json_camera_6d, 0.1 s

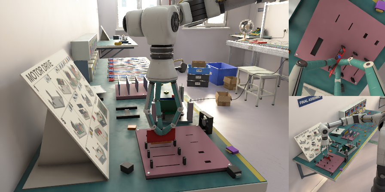R 47 98 639, 1 96 27, 14 27 -95, 1, tips 0 -8 198, 4 5 197, -3 5 199. Base. Camera 361, -1 -95 -32
{"arm": {"position": [0.047, 0.098, 0.639], "rotation": [0.990, -0.051, 0.128, 0.137, 0.266, -0.954], "gripper": 0.001, "thumb": [0.000, -0.008, 0.198], "index": [0.004, 0.005, 0.197], "middle": [-0.003, 0.005, 0.199]}, "base": [0.000, 0.000, 0.000]}

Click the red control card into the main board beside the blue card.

{"arm": {"position": [0.048, 0.062, 0.635], "rotation": [0.990, -0.052, 0.128, 0.137, 0.266, -0.954], "gripper": 0.045, "thumb": [0.000, 0.020, 0.184], "index": [-0.025, -0.017, 0.179], "middle": [0.030, -0.021, 0.176]}, "base": [0.000, 0.000, 0.000]}
